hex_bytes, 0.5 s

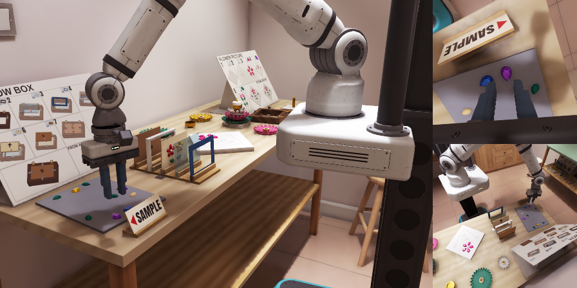R -226 368 808, 1 100 1, -76 1 -65, 23. Base. Camera 1200, 0 31 95, 100 0 0

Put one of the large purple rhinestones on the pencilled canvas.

80780B8C48037FD7D7CAC800800800
